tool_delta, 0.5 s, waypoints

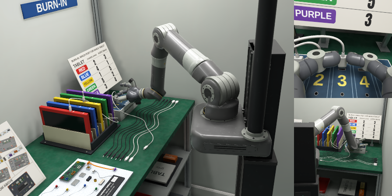R -228 744 1697, -88 20 43, 43 -5 90, 8, tips 0 -16 158, 30 94 176, 0 15 161, -30 125 156. Base. Camera 854, -2 41 91, 100 6 0

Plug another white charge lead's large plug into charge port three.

R494500502500496500492t500514491i500500500m500479486r500500500 B500500500
